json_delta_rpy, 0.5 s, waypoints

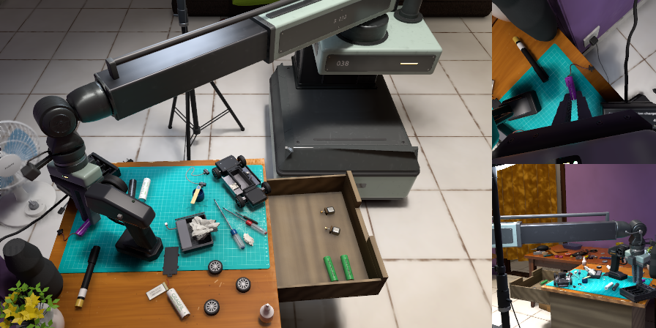R 628 -705 436, 21 3 -98, -45 -89 -13, 14. Camera 1148 -354 1176, -68 0 -74, 0 100 0

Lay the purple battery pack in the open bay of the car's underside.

{"arm": {"position": {"x": 0.2, "y": 0.3, "z": 93.6}, "rotation": {"roll": 0.0, "pitch": -0.1, "yaw": 0.0}, "grip": 0.07}}
